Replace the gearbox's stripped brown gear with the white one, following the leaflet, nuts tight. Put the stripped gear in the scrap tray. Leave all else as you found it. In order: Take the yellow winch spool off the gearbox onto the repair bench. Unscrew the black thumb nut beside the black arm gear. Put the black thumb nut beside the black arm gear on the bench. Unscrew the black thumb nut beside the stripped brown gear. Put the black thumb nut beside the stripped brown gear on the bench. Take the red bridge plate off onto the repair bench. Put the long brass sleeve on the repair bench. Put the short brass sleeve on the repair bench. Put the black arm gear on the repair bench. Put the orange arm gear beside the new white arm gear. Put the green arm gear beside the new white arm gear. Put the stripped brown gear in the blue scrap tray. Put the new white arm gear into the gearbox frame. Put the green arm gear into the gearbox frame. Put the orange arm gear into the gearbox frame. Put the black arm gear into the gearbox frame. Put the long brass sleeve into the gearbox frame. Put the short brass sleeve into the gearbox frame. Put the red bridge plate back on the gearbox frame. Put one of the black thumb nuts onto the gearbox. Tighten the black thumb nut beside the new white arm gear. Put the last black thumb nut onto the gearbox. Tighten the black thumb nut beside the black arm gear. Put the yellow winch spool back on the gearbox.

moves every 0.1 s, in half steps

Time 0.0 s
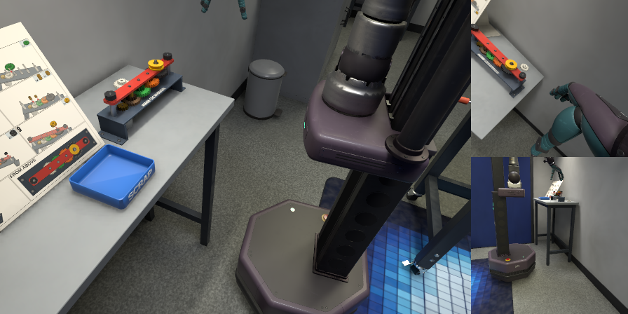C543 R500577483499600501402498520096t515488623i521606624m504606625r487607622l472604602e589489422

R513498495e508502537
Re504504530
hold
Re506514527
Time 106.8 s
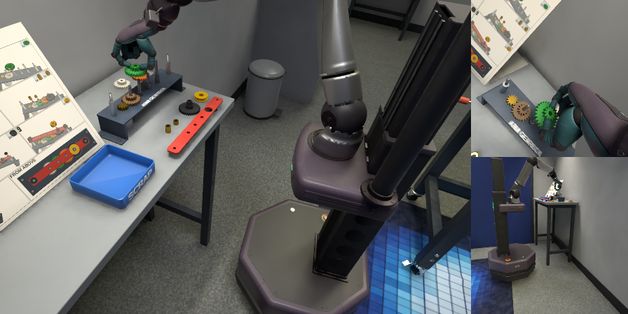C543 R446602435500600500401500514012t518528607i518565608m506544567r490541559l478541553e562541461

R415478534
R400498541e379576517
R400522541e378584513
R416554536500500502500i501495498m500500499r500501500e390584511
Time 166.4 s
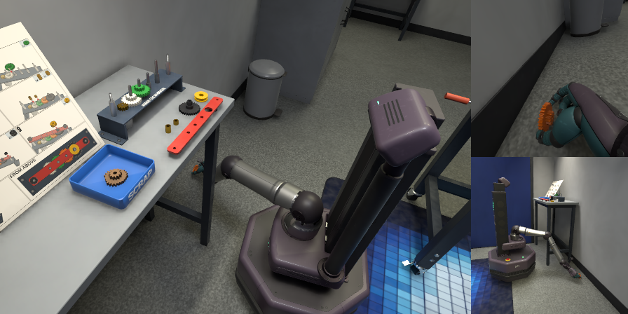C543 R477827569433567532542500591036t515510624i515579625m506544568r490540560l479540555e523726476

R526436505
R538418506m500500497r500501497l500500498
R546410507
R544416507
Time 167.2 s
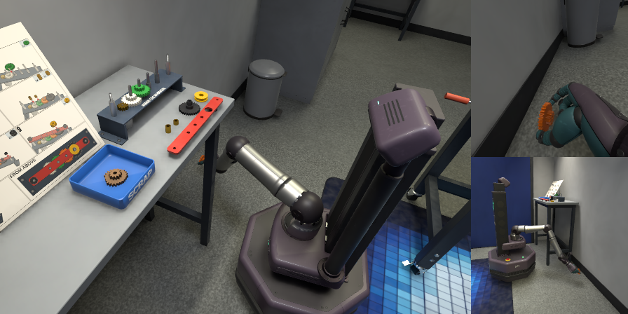C543 R486809571433567532542500591036t515510624i515579625m506545563r490542557l478541552e527703481

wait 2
R502498500
R502494500
R502486500e492502493
R502478500e492492493
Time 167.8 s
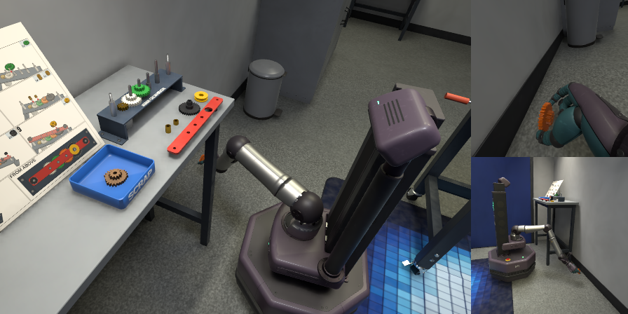C543 R486808571433567532542500591037t515510624i515579625m506545562r490542556l478542551e527702481

R500468500e493484495
R502462500e493476495
R502454500e493470495
R502446500e493462495
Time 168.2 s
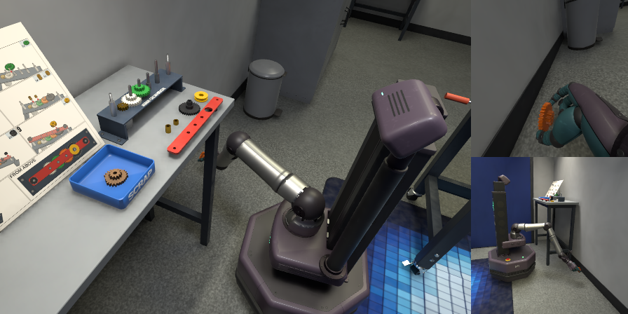C543 R486802571433567532542500591037t515510624i515579625m506545562r490542556l478542551e527696481

R502438498e493456495
R502436498e493454495
R502440500e493456495
R502442500e493458495
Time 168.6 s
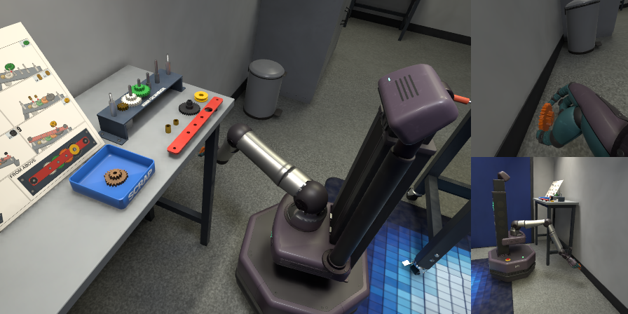C543 R486792571433567532542500591036t515511624i515579625m506545562r490542556l478542551e527686481

R502442500e493458497
R502442500e493458497
R502440500e493456495
R502440500e493458495
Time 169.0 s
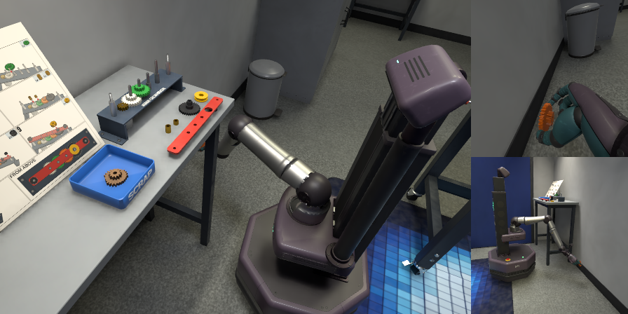C543 R486782571433567532542500591036t515511624i515579625m506545562r490542556l478542551e527677481

R502448500e493464495
R502448500e493464495
R504448499e491466496
R504444499e493460495
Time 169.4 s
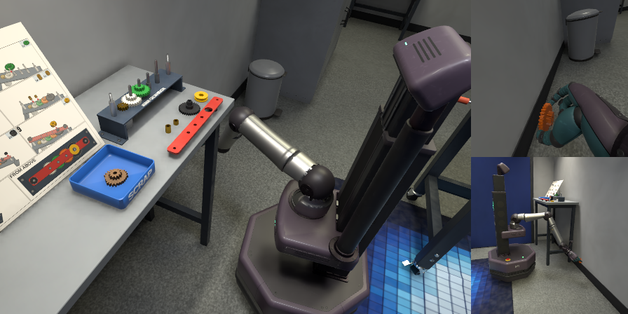C543 R486773571433567532542500591036t515511624i515579625m506545562r490542556l478542551e527668481

R504446499e491462496
R502442500e493460495
R502448500e491466494
R502448500e491466494
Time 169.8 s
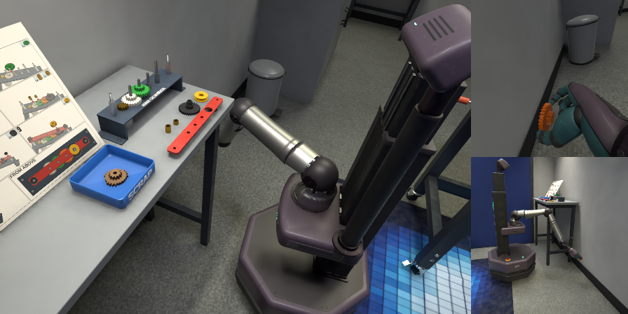C543 R486764571433567532542500591036t515511624i515579625m506545562r490542556l478542551e527658481

R502446500e491464494
R502444500e491462496
R504442499e493460495
R504448499e491464494
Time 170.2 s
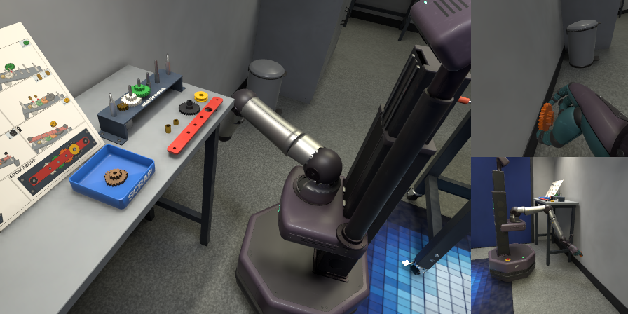C543 R486755571433567531542500591036t515511624i515579625m506545562r490542556l478542551e527649481

R504446497e491464494
R504446497e491464494
R502446500e491466494
R502448500e491468494
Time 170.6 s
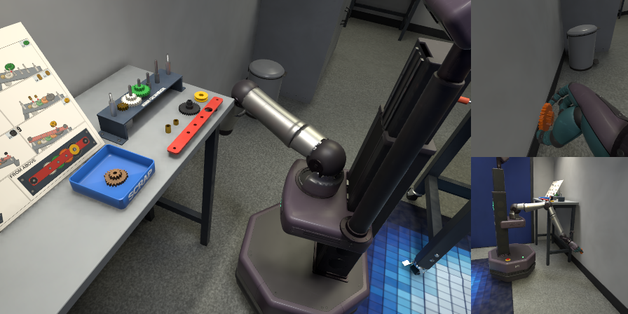C543 R486746571433567532542500591036t515511624i515579625m506545562r490542556l478542551e527640481

R504454499e491472494
R504454499e491472494
R504454499e491472494
R504452499e491470494
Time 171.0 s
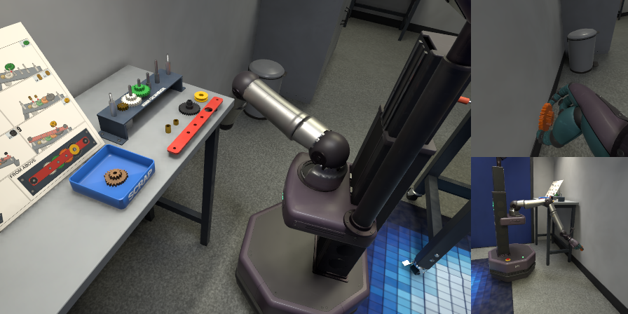C543 R486738571433567531542500591036t515511624i515579625m506545562r490542556l478542551e527633481

R504450499e491468494
R504446499e491466494
R504450499e491468494
R504448499e491468494
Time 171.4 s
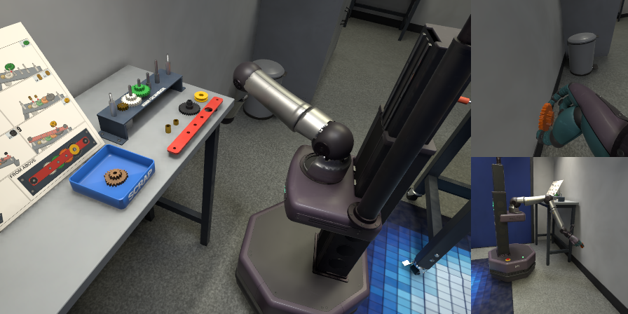C543 R486730571433567531542500591036t515511624i515579625m506545562r490542556l478542551e527624481

R504452499e489472494
R504448499e488468492
R504446499e488466492
R504444497e491464494
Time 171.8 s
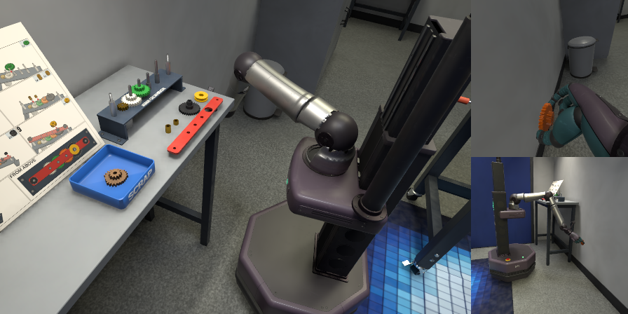C543 R486722571433567531542500591036t515511624i515579625m506545562r490542556l478542551e527616481

R504450499e491470494
R504452499e491472494
R504456499e488476492
R504460499e488480492
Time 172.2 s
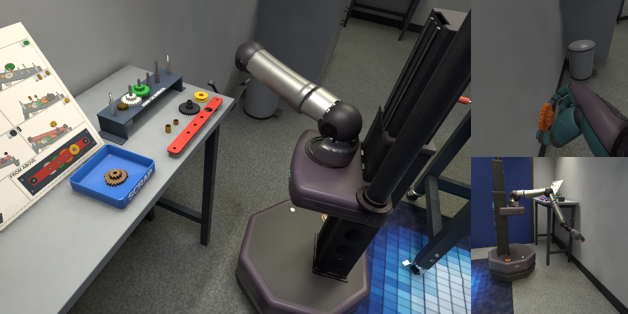C543 R486714571433567531542500591036t515511624i515579625m506545562r490542556l478542551e527607481

R504468499e489488494
R504476499e489496494
hold
R504492499
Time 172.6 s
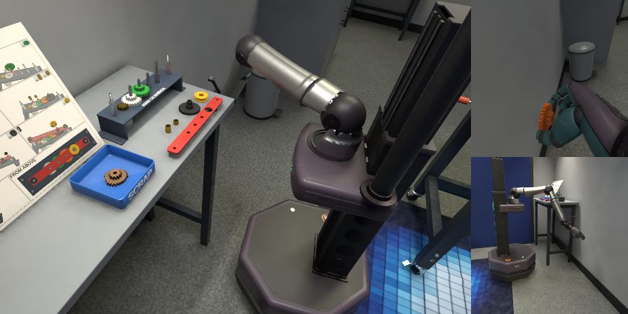C543 R486709571433567531542500591036t515511624i515579625m506545562r490542556l478542551e527603481

hold
hold
hold
hold
R505470495502488491500
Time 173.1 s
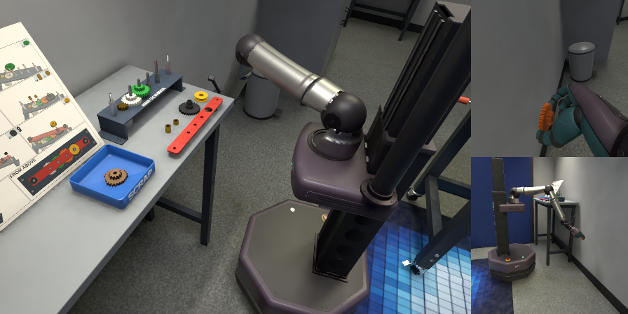C543 R486709571433567531542500591036t515511624i515579625m506545562r490542556l478542551e527603481

R506442491502478481500
R508416488503468475500
R509406486502466471500
R509402486502464469500
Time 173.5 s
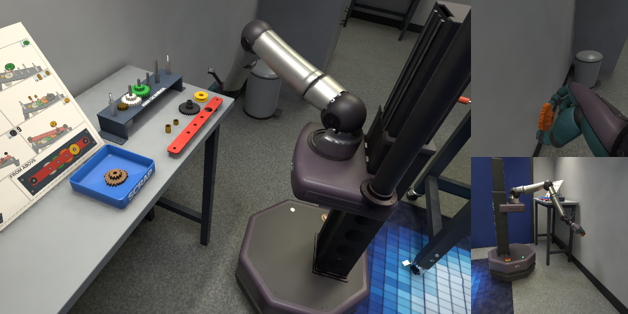C543 R486698569437574523528494596036t515511624i515579625m506545562r490542556l478542551e531590482

R509400484501462467500
R509400484501462467500
R507400486501460467500
R507400484502462469500
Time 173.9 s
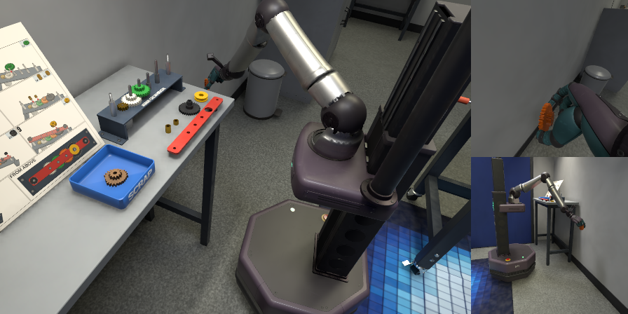C543 R488682566449585511505490599036t515511624i515579625m506545562r490542556l478542551e541573481

R507400484502462469500
R505400485502462469500
R505400485502462469500
R505400485501460467500
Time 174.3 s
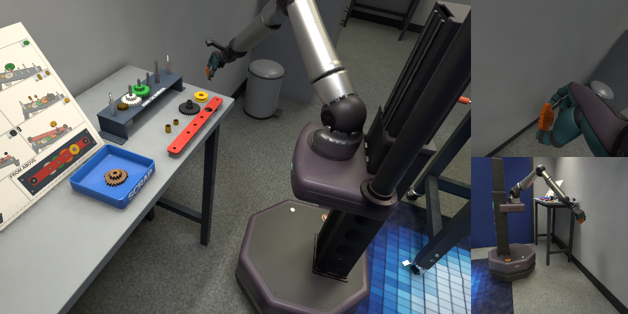C543 R489666564464593502482490598036t515511624i515579625m506545562r490542556l478542551e555561481

R506402482501460467500
R508404478502462469500
R506408472502462469500
R507410466502462471500
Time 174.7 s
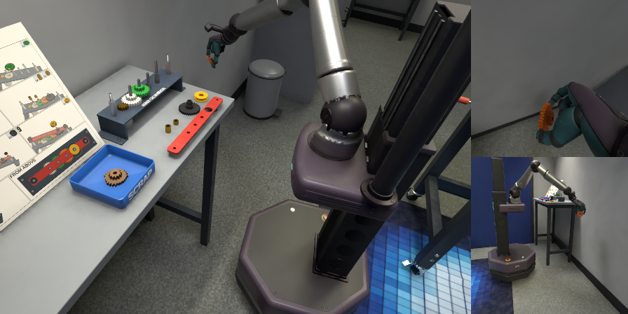C543 R490651560482598497460495591036t515511624i515579625m506545562r490542556l478542551e567554480

R509410457502464473500
R514402442504468479500e527466472
R519396425505472485500e529454455
R522396410508474488500e531446442
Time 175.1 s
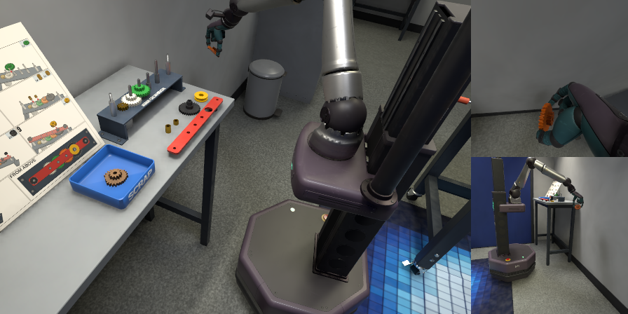C543 R492635552496600498443499582036t515511624i515579625m506545562r490542556l478542551e575547475

R524400401508476490500
R525404395507476492500
R526406392507478492500
R526406392507476492500
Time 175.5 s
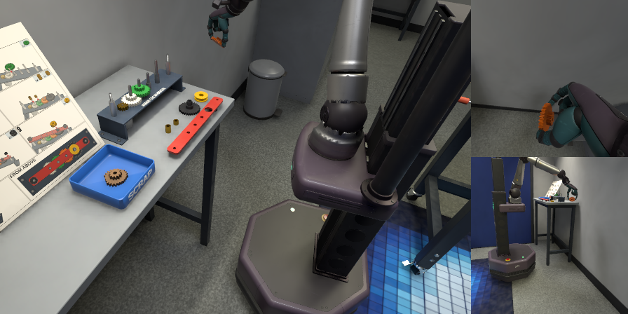C543 R496619535501600503432499573036t515511624i515579625m506545562r490542556l478542551e583536460

R526406390506476491500
R529410394506478491500
R528416400505480493500
R522442430503486495500
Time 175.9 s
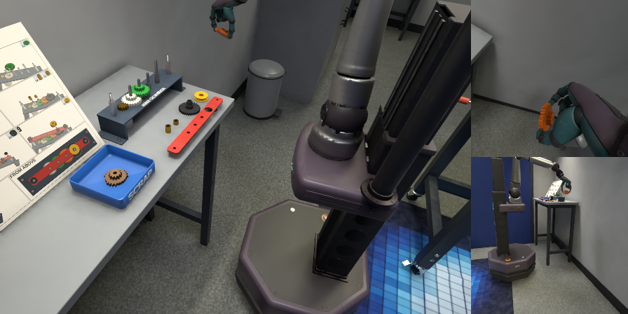C543 R500604518506600508423500564036t515511624i515579625m506545562r490542556l478542551e589529441

R512468461
hold
hold
hold
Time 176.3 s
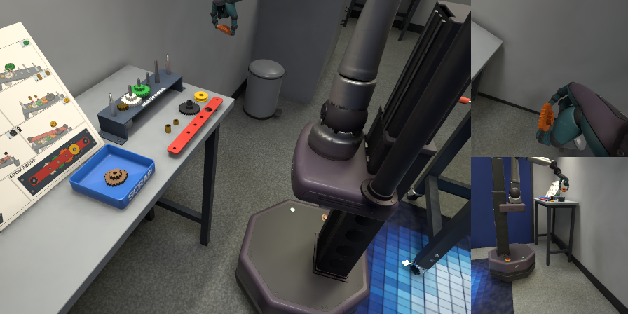C543 R501600513507599508421500561036t515511624i515579625m506545562r490542556l478542551e589527436

R508498498
hold
hold
R502498459504494497500
R495498417505488497500
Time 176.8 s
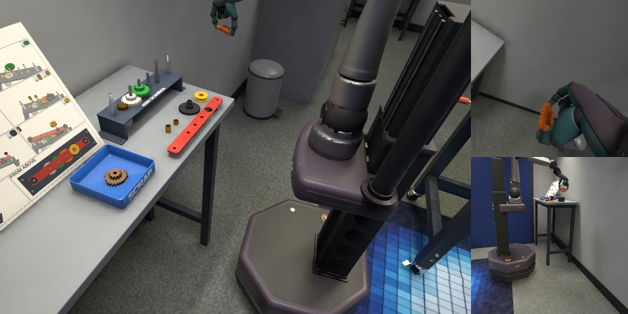C543 R501600511507599509420500560036t515511624i515579625m506545562r490542556l478542551e589527434

R489498380509482494500
R488498364511480494500
R486500358512478491500
R486502356512478491500
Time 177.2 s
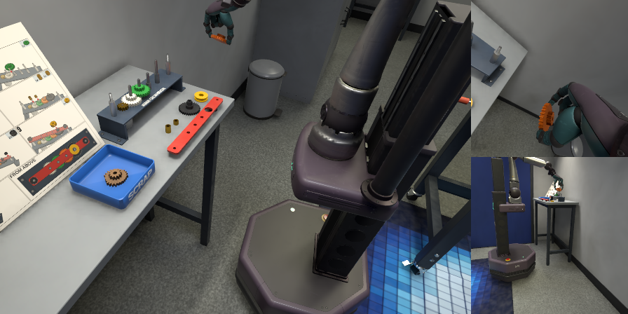C543 R497599489509598517414500551036t515511624i515579625m506545562r490542556l478542551e588526416

R484502356511478494500
R482504357511480494500e508508443
R481504359509480494500
R476506358509480492500e510504481
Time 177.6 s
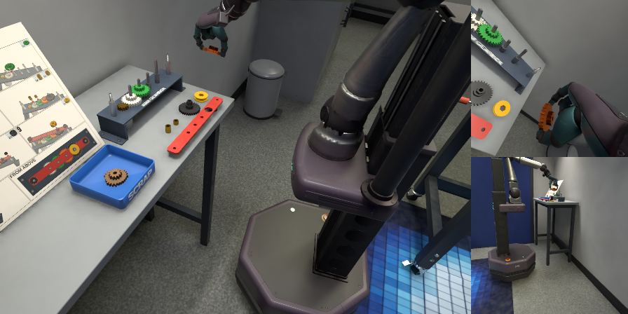C543 R493599466510596525409499540036t515511624i515579625m506545562r490542556l478542551e591528400

R475506360509480492500e513498514
R473508361511482494500e509490543
R469508363511480496500e501486561
R470506365514476497500e486484568
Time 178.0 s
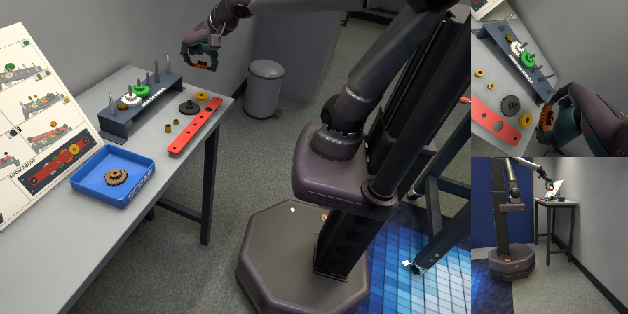C543 R486601443510594532405500530036t515511624i515579625m506545562r490542556l478542551e595529399

R472506377514476497500e471482588
R474506387514478499500e453480628
R472502396513480501500e425484669
R465506432513488501500e376502728
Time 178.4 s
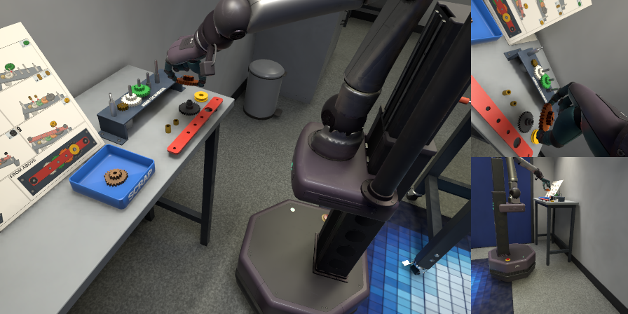C543 R480602424506591541402499517036t515511624i515579625m506545562r490542556l478542551e593526410

R460502398511480504500e341520717
R453506383511476506500e319538669
R450506357511472506500e317546583
R448512360515474503500e325550523
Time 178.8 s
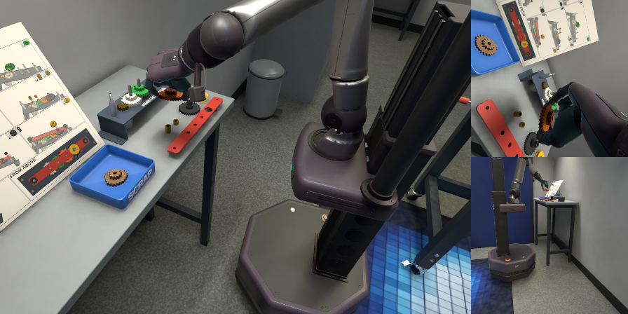C543 R471603406499588547400497505036t515511624i515579625m506545562r490542556l478542551e571529436

R449514364515476501500e334554488
R449514366515476501500e344558465
R449512366515476501500e357562450
R449512366515476501500e370566435
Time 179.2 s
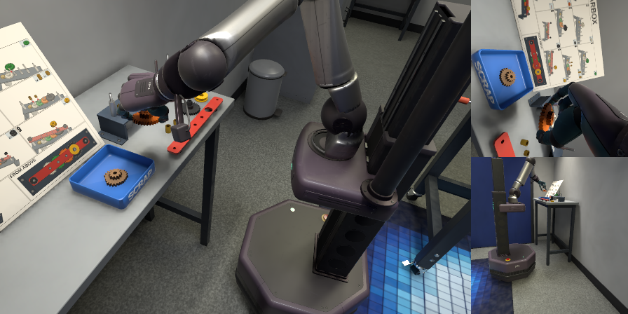C543 R461605384493584554400497492036t515511624i515579625m506545562r490542556l478542551e548536432

R450512368515476501500e382570423
R450512368515476501500e396572414
R448514370515474501500e407574407
R449518372517472503500e420576402
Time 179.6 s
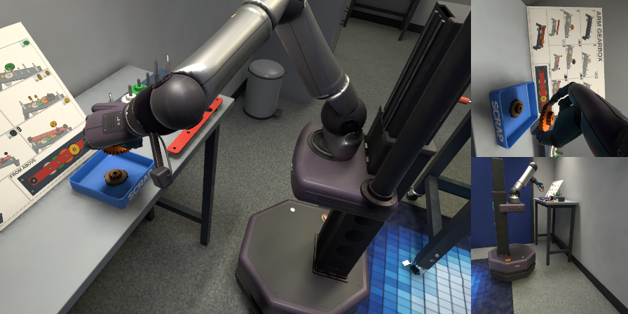C543 R452606362485579560402498478036t515511624i515579625m506545562r490542556l478542551e532546418

R449522374519468502500e430578400
R450530378517472503500e440584398
R449540384513478501500e448590397
R452556400509486502500e453594404
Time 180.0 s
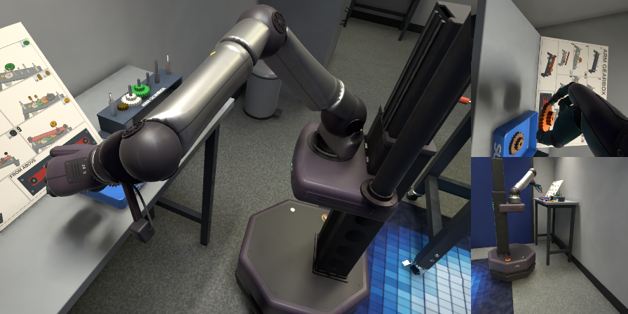C543 R442612341476573564407501464036t515511624i515579625m506545562r490542556l478542551e523558401

R456572419
R469578447500496502500
R477576470
R487552488
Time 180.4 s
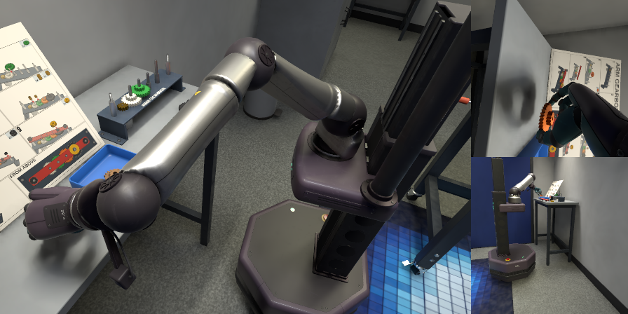C543 R437624332474572565407501462036t515511624i515579625m506545562r490542556l478542551e519569389

R497530496
hold
hold
R502500502
hold
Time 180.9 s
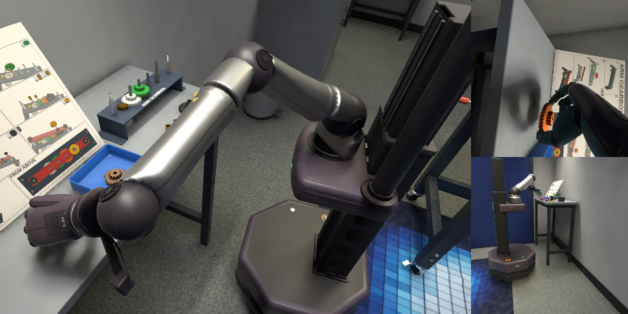C543 R436626332474572564408500462036t515511624i515579625m506545562r490542556l478542551e518571389

hold
R504516501
R504532501
R502538502
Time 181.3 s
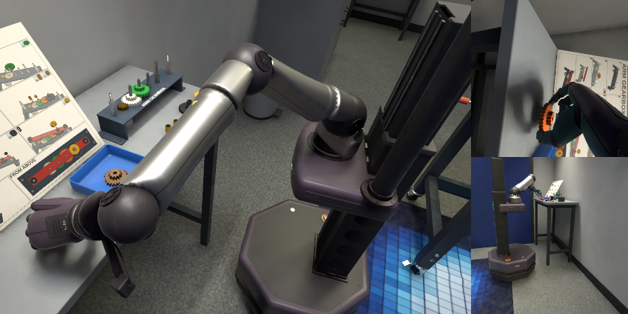C543 R436629332474572564408501462036t515511624i515579625m506545562r490542556l478542551e518571388

R502530502
R502518502
hold
hold
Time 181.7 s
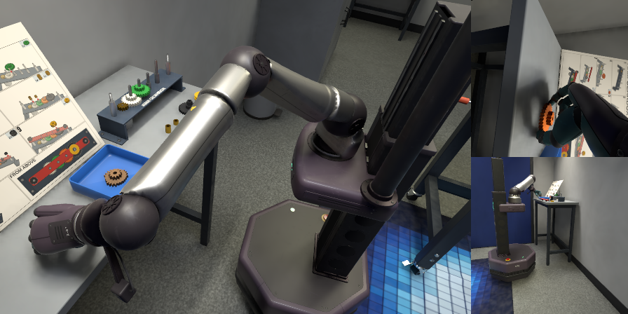C543 R436632332474572564408500462036t515511624i515579625m506545562r490542556l478542551e517573388

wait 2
R505500503
Rt500506500i501494500
Rt500499500i500499500
Rt500498500i500502500
Rt500496500i500504500
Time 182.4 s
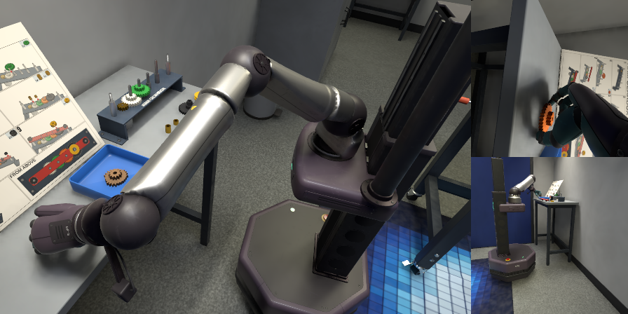C543 R436632332474572564408500462039t515509624i515580625m506545562r490542556l478542551e517572388

Rt500491500i500512500m500499503r500499502l500499501
Ri500513500m500499506r500497503l501497503
Rt500496500i500508500r500499506l500499504
Ri500502500m500500506r500499504l500499503
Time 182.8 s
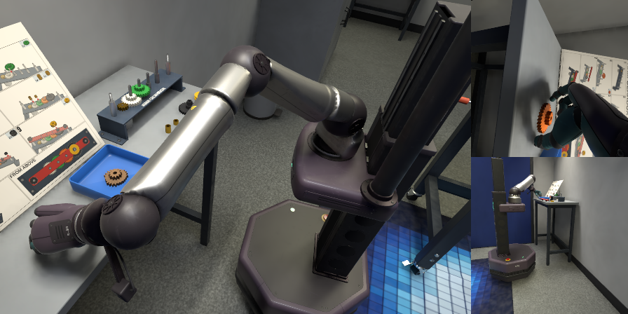C543 R436632332474572564408500462052t515501624i515592625m506544568r490540559l478539554e517572388

Ri500499500m500500505r500500503l500501504
Rm500499505r500500502l501499504
Rr500500502l501499504
Rr500500502
